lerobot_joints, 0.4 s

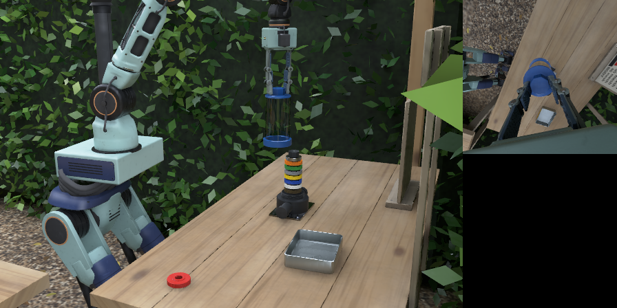R joints -8 24 37 79 -14 82 -84, 456 280 1131, 0 0 -100, 79 61 0, 42. Torso joints 337. Base. Camera 877 -1241 1344, -34 90 -26, 93 35 -1
{"j1.pos": -7.7, "j2.pos": 24.2, "j3.pos": 36.6, "j4.pos": 78.7, "j5.pos": -14.2, "j6.pos": 82.0, "j7.pos": -83.7, "grip.pos": 31, "t1.pos": 337.2, "forward.pos": 0.0, "left.pos": 0.0, "turn_left.pos": 0.0}

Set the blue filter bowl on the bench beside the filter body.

{"j1.pos": -15.8, "j2.pos": 24.6, "j3.pos": 27.4, "j4.pos": 88.3, "j5.pos": -11.5, "j6.pos": 70.5, "j7.pos": -36.5, "grip.pos": 24, "t1.pos": 337.3, "forward.pos": -0.1, "left.pos": 0.0, "turn_left.pos": 0.0}
